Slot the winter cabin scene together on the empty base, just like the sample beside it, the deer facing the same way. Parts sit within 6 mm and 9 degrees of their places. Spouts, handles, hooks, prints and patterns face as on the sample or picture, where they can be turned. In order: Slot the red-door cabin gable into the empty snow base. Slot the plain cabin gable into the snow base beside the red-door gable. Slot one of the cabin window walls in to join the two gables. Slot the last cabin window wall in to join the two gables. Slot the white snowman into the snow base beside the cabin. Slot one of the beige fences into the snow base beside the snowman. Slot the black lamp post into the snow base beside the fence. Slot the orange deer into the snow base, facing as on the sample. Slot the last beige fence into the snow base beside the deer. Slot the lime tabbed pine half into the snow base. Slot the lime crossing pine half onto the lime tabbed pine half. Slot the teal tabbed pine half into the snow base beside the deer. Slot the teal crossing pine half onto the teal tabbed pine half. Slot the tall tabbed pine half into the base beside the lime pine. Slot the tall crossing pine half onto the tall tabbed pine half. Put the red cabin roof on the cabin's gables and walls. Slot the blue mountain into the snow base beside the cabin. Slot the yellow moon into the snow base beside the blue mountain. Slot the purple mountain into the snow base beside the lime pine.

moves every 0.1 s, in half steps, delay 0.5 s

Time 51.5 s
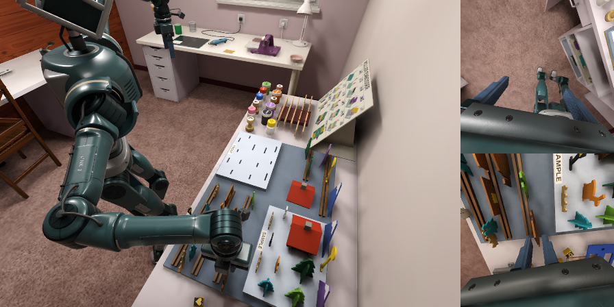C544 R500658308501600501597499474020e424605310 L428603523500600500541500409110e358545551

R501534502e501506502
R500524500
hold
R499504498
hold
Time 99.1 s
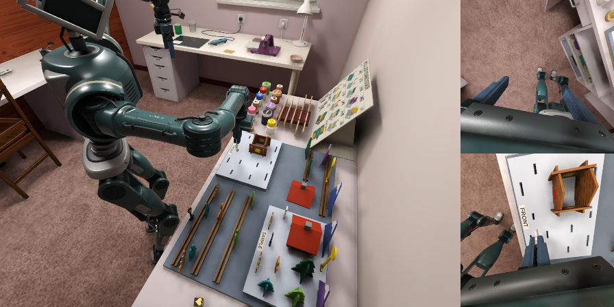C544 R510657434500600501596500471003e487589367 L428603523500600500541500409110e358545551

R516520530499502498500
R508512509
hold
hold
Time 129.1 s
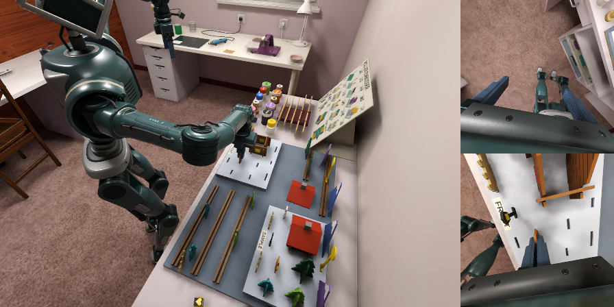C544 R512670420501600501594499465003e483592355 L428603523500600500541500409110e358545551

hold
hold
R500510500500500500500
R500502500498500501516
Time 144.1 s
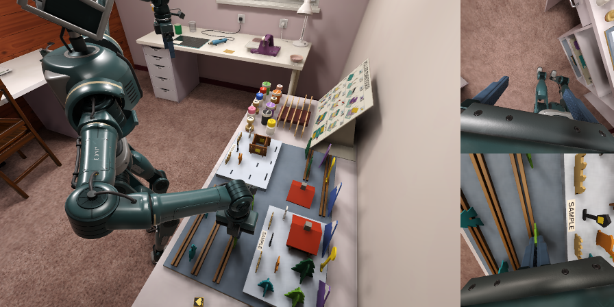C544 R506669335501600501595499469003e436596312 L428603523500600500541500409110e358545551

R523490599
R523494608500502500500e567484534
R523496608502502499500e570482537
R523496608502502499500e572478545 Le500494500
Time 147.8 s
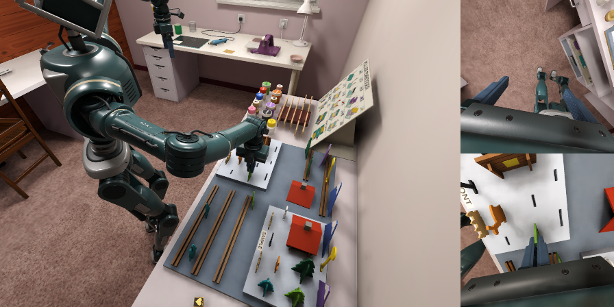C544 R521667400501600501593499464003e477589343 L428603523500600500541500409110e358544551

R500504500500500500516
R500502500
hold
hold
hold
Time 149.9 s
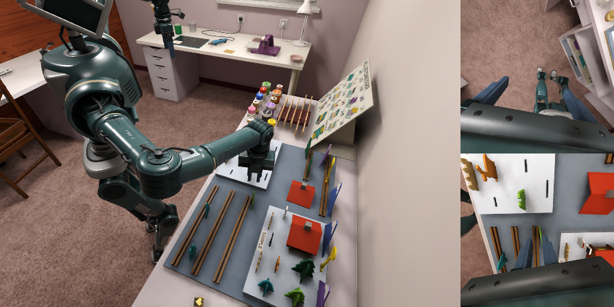C544 R522656375500600501599500487019e463589327 L428603523500600500541500409110e358545551

hold
hold
hold
hold
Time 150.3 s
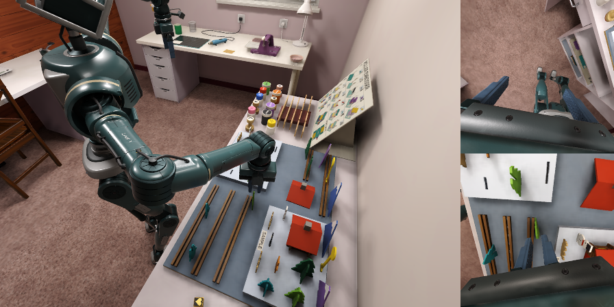C544 R522660370500600501600500492019e462590327 L428603523500600500541500409110e358545551

R499500503
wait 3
R499514503e503494505
R499526505499500498500
R499526503
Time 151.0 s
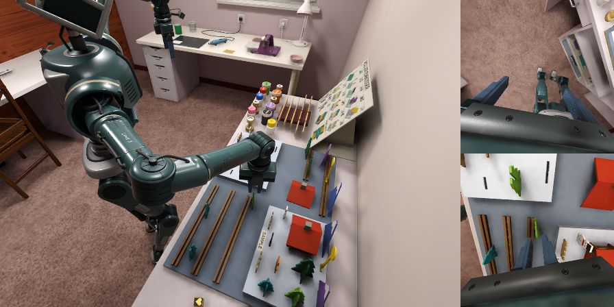C544 R522660371500600501600500492019e462590327 L428603523500600500541500409110e358545551

R497522499
R499512498
hold
hold
R500500500498500501481
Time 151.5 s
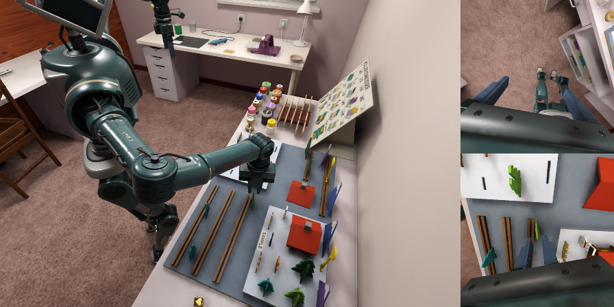C544 R522663371501600501600499492019e463590327 L428603523500600500541500409110e358544551

hold
hold
hold
hold
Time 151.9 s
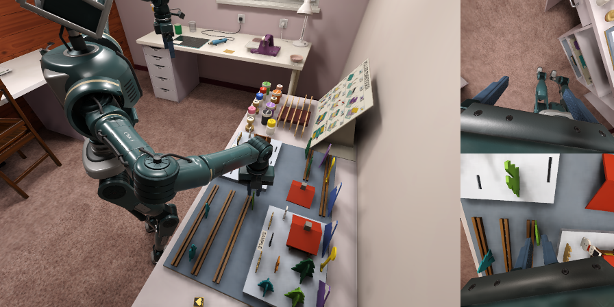C544 R522665371501600501600499492019e463590327 L428603523500600500541500409110e358544551

hold
hold
hold
hold
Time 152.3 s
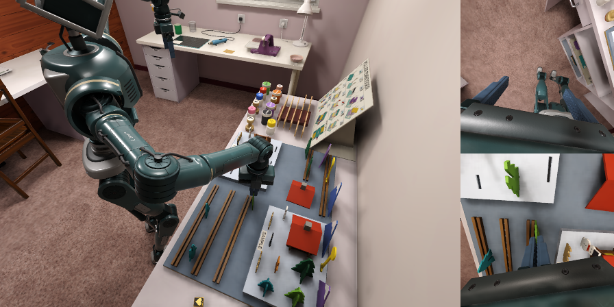C544 R522665371501600500600499492003e463590328 L428603523500600500541500409110e358544551

hold
R500482500
R499464503500506500500
R499454514502528499500
R498452527500550500500
R499458536500564500500
R500464538500570500500
R499468536501572502500
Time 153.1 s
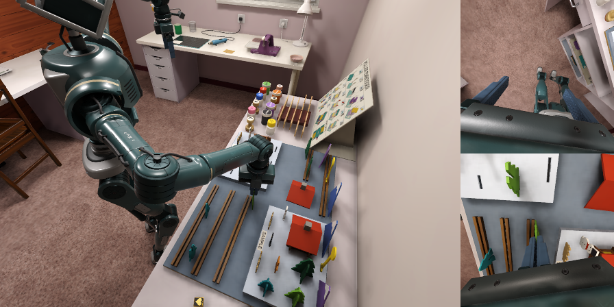C544 R522662371501600500600499490003e463590327 L429603523500600500541500409110e358544551

R500468538501572502500e514486515
R498470539500572500500e515484517
R498472539500572500500e516484518
R499470536500572500500e517486520
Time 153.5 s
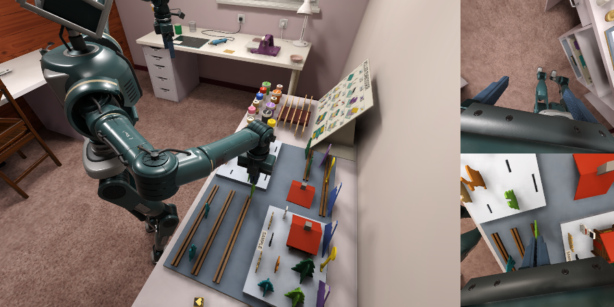C544 R521653378501600500586499450003e465588329 L428603523500600500541500409110e358544551

R499470536501572502500e518486522
R498472539501572502500e514482519
R500476538500574500500e516482523
R499482536500572500500e516488523
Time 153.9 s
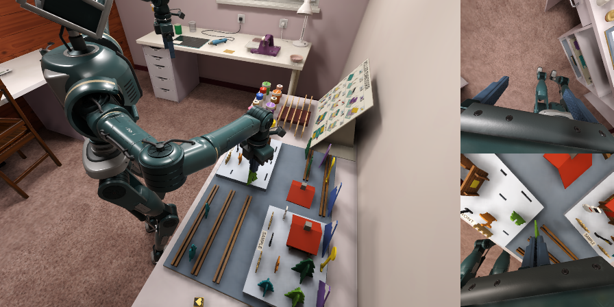C544 R521646386501600501550500413003e468585332 L428603523500600500541500409110e358545551

R498492534500566500500
R498508524500546500500
R498520513500522500500
R499516503500508500500
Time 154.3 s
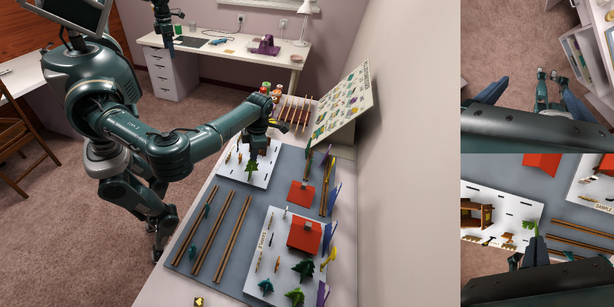C544 R520640394500600501499501400003e471581337 L428603523500600500541500409110e358545551

hold
hold
hold
hold
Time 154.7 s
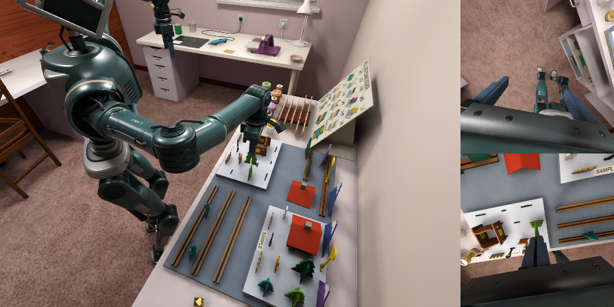C544 R520641399500600501466501406003e473581340 L428603523500600500541500409110e358545551

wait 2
R503506501500502500500
R504514502
R501524502
R500530500
R500534500
R500536500
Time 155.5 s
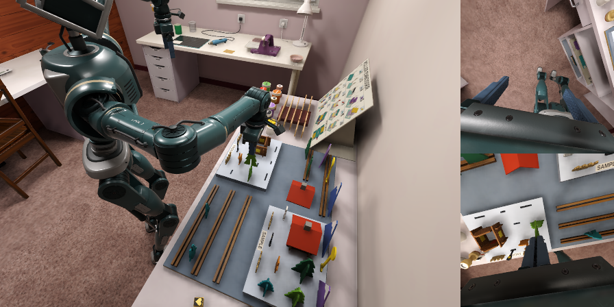C544 R520642399501600501464501407003e473581340 L428603523500600500541500409110e358545551

R500532500
R500524500
R497520499
R497520499
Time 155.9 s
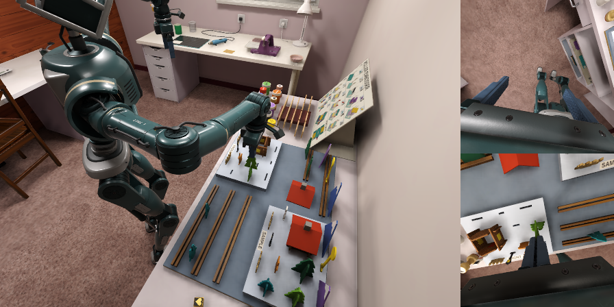C544 R521647399501600501464501407003e474583341 L428603523500600500541500409110e358545551

hold
R500508500
hold
hold
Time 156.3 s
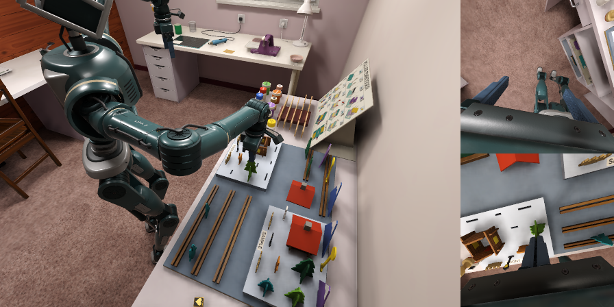C544 R521652399501600501464501407003e475584341 L428603523500600500541500409110e358545551

R500512500498500501500
R499520498
R499526498
R499528498
R497528499
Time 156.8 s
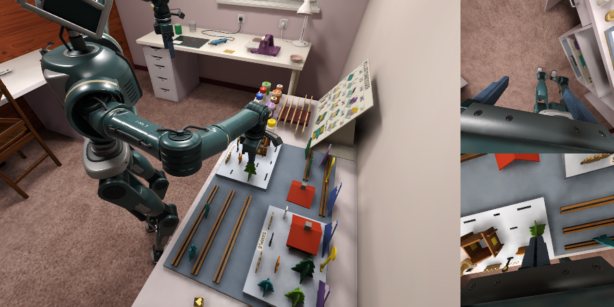C544 R521653399501600501464501407003e475585341 L428603523500600500541500409110e358545551

R497528499
R497528499
R499526498
hold
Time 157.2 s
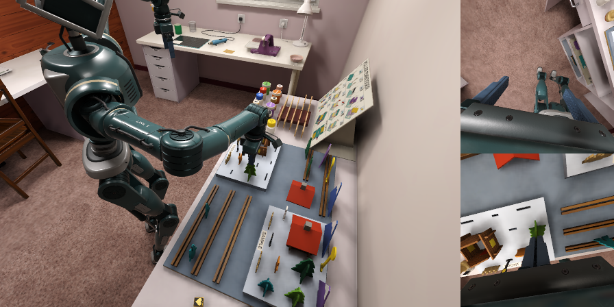C544 R521657399501600501464501407003e475586342 L428603523500600500541500409110e358545551

hold
hold
hold
R499514498
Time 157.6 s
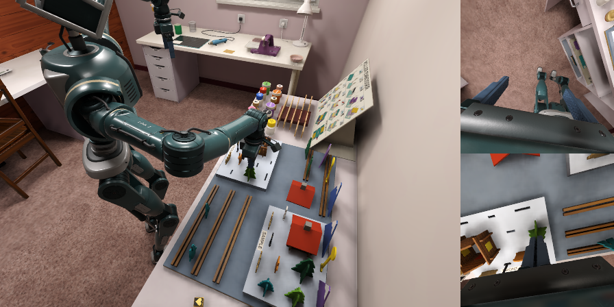C544 R521660399501600500464501407003e476587342 L428603523500600500541500409110e358545551

R499504498
R499500498
R499500498498500501517
hold
hold
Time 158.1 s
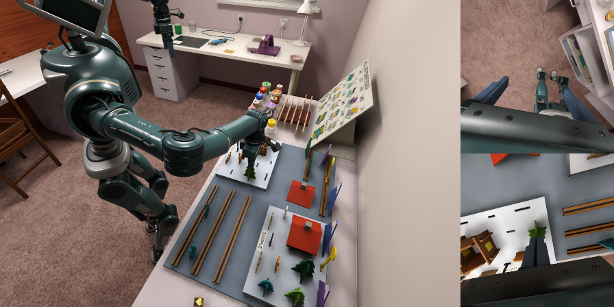C544 R521660399501600500464501407003e476587342 L428603523500600500541500409110e358545551

hold
hold
hold
R500482500
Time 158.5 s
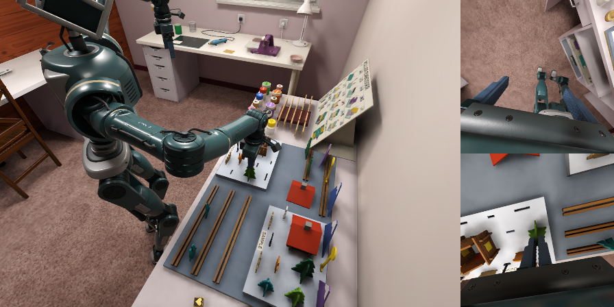C544 R520660399500600500464500407015e476587342 L428603523500600500541500409110e358545551

R500464500
R496458493502496499500e491484489
R487466480500488500500e481484476
R471480457500474500500
R459496436501462502500
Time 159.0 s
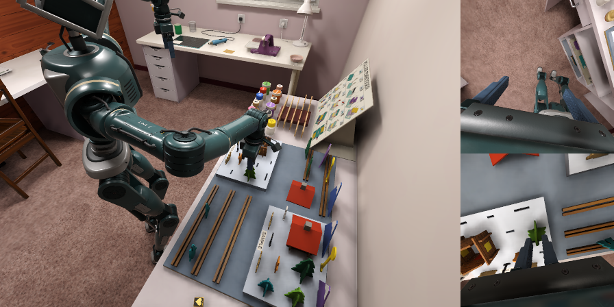C544 R520659399500600499464500407020e476587342 L428603523500600500541500409110e358545551

R449508421501452502500
R445512414500448500500
R444514412500446500500
R445514414500446500500
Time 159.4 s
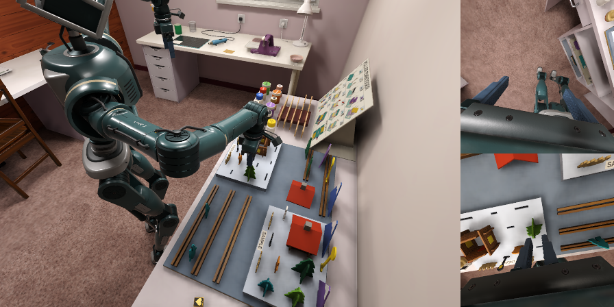C544 R518652395501600500473500404020e471584337 L428603523500600500541500409110e358545551

R444516412500446500500
R444516412500446500500
R444516412500446500500
R445516414500448500500
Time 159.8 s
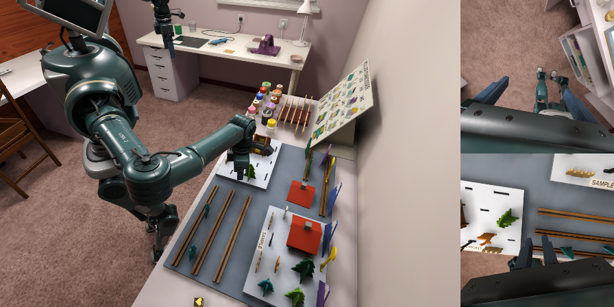C544 R506654377501600500509500400020e456590322 L428603523500600500541500409110e358545551

R445516414500446500500e401532480
R445514414500446500500e401530488
R444514412500446500500e403520494
R444514412498448501500e410508499
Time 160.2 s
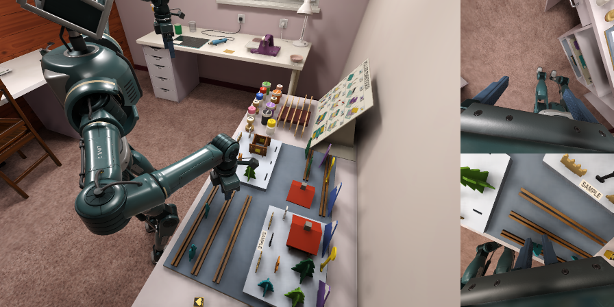C544 R495657359501600501547500412020e436597312 L428603523500600500541500409110e358545551

R448514419498450501500e418508503
R455514429500454500500
R469516449500466500500
R481516469498480501500
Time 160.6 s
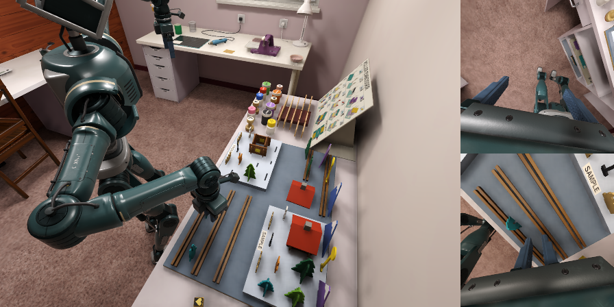C544 R483661340501600501577500436020e414602308 L428603523500600500541500409110e358545551

R492512486
R498504497500498500500
R500500500
hold
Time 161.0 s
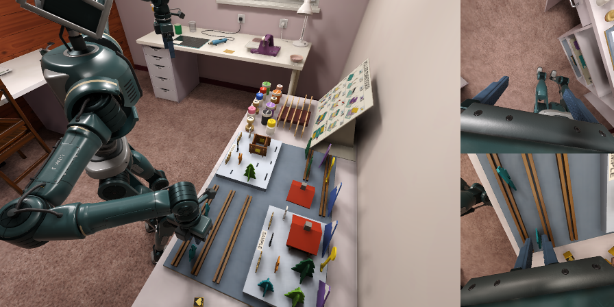C544 R473664325501600501593500463020e399603309 L428603523500600500541500409110e358545551

hold
R502516499
R501532497e503508501
R501536497499500498500
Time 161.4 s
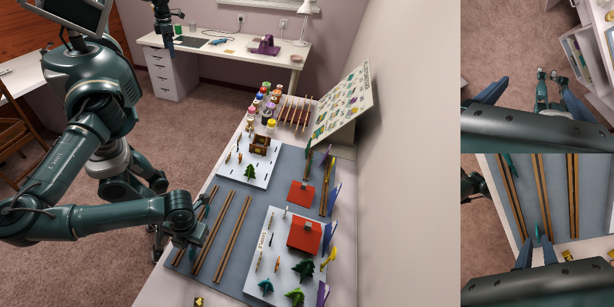C544 R472665324501600501594500466020e398603310 L428603523500600500541500409110e358545551

R499528498
R500516500
R500506500
hold
R500500500500500500481
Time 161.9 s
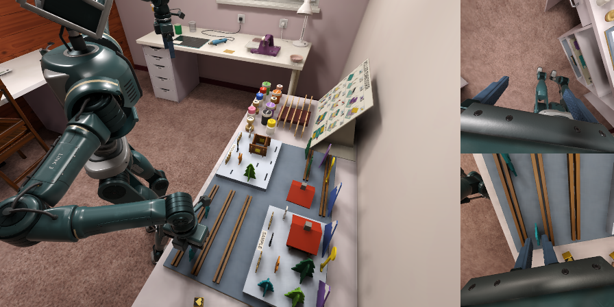C544 R472669323501600501594500466020e399604310 L428603523500600500541500409110e358545551

hold
hold
hold
hold
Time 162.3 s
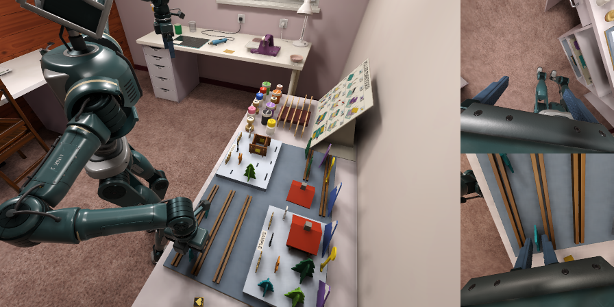C544 R472672323501600501594499466020e399604310 L428603523500600500541500409110e358545551

hold
hold
hold
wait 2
R500480500
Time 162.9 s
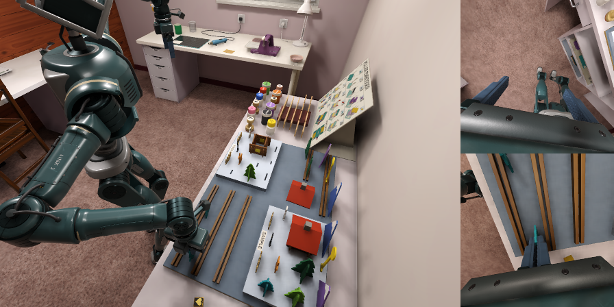C544 R472672323501600501594499466003e399604310 L428603523500600500541500409110e358545551

R501462506
R509454527e511498498
R520458551e530500496
R528470577500502500500e551500495
R534486594e569494493
R536496602e588490498
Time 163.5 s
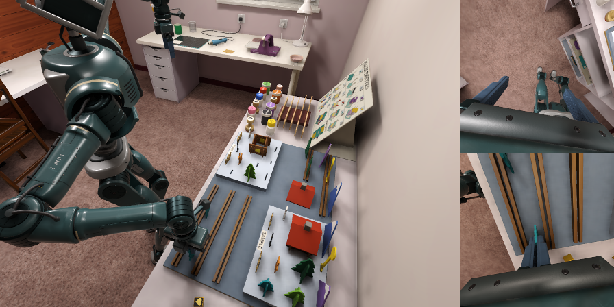C544 R473668324502600501594499466003e399603310 L428603523500600500541500409110e358545551

R536500602e593490502
R537500604
R537500604
R536500602
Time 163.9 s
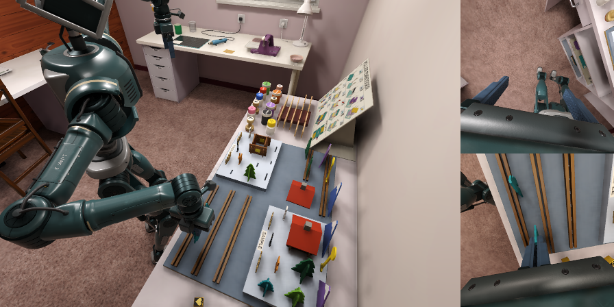C544 R478662338502600500594498465003e408602308 L428603523500600500541500409110e358544551

R538502601501502502500
R538502601
R537502604
R536500602502500499500
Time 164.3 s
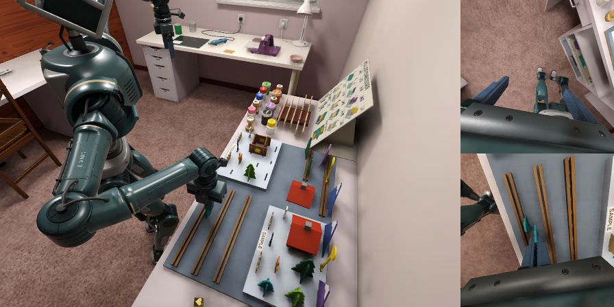C544 R486662360501600500594499465003e430598310 L428603523500600500541500409110e358544551

R536500602
R534504594e580478573
R529506583e565480573
R520512556
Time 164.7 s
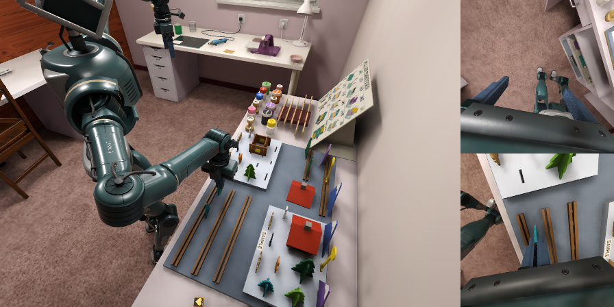C544 R494662382500600500593500464003e454592320 L428603523500600500541500409110e358544551

R512514530
R505508511502502499500
R501504502
hold
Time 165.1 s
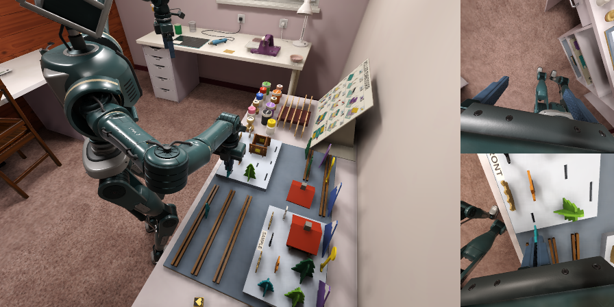C544 R501663402501600501593500464003e471587336 L429603523500600500541500409110e358544551

hold
hold
R497506499
R496512498499498498500
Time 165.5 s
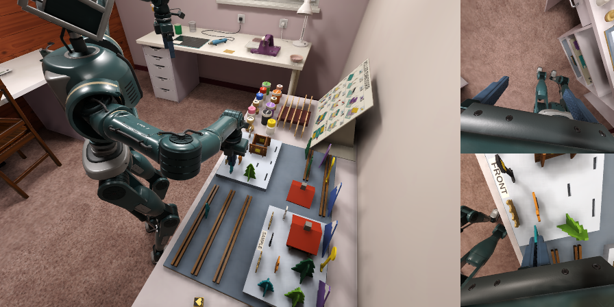C544 R502665406501600501593499464003e474587340 L428603523500600500541500409110e358545550

R497518499
R498520501
R500522500
R499524498
R499526498
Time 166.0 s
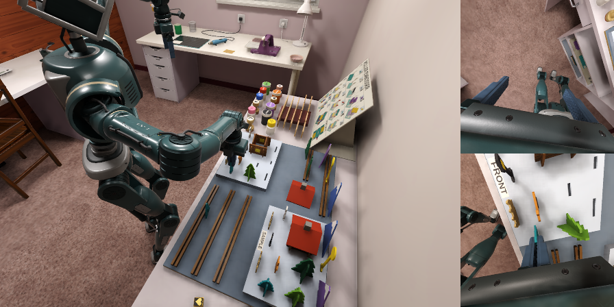C544 R502666406502600501593499464003e474587340 L428603523500600500541500409110e358546550

R499526498
R501528497
hold
hold
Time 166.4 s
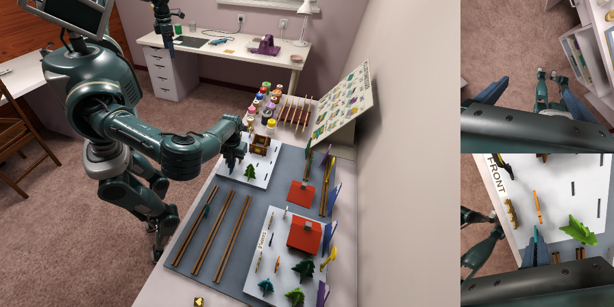C544 R502670406502600501593498465003e475588340 L428603523500600500541500409110e358545550

R499516498
R499504498500500500516
R500502500
hold
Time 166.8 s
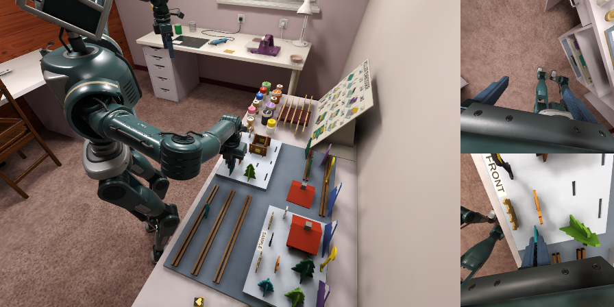C544 R502670406502600500593498465003e475589341 L428603523500600500541500409110e358545550

hold
R500498500
hold
hold
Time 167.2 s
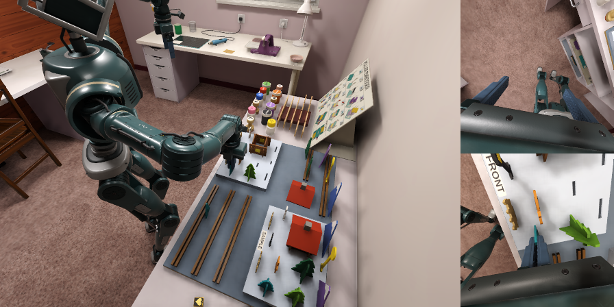C544 R502670406502600500593498465013e475589340 L429603523500600500541500409110e358546550

R500480500
R499462498
R493452485
R484456465500498500500
R471470441498494501500
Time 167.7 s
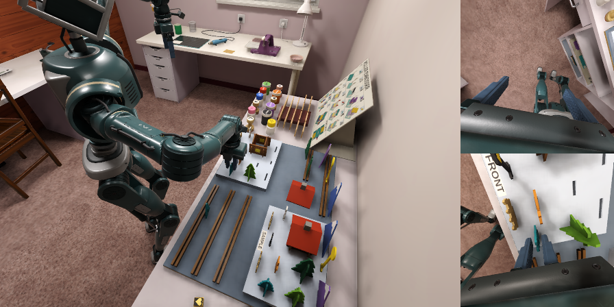C544 R502670406502600501594498465019e475589340 L428603523500600500541500409110e358546550

R461486421498492501500
R456500409498490501500
R454506406499490503500
R456508405499490503500
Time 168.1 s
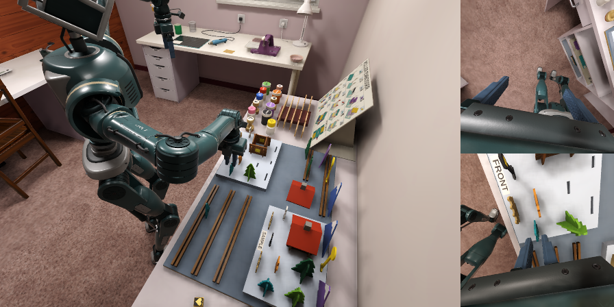C544 R500661402503600501594498465019e470587335 L428603523500600500541500409110e358546550

R457508407500492500500
R457510411500492500500e390542457
R460512419498492501500e400540470
R472514442498494501500
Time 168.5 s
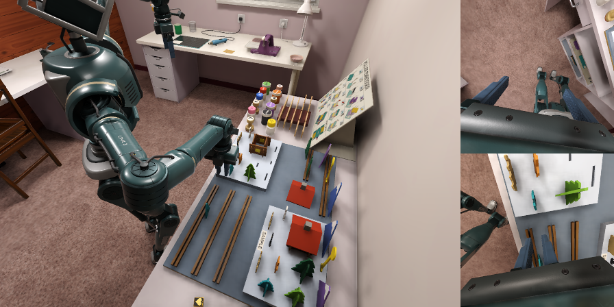C544 R491660384502600500596498472019e454592320 L428603523500600500541500409110e358546550

R484514465
R493510485500498500500
hold
hold
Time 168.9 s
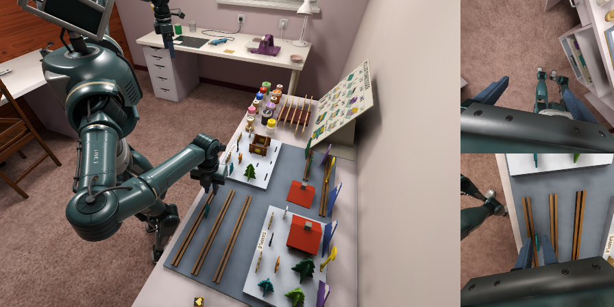C544 R482662366502600501597498478019e431601311 L428603523500600500541500409110e358546550

R500500500
hold
hold
R502510499
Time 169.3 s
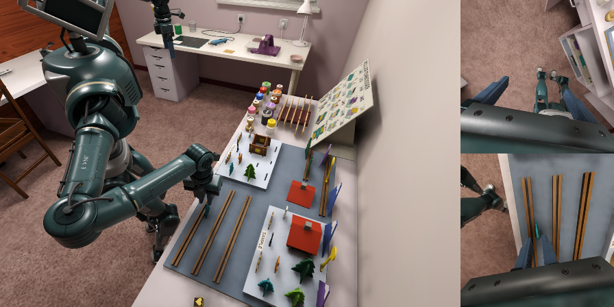C544 R480664361502600500598498479019e425602309 L428603523500600500541500409110e358546550

R504522500
R502524499499500503500
R500518500
R500510500
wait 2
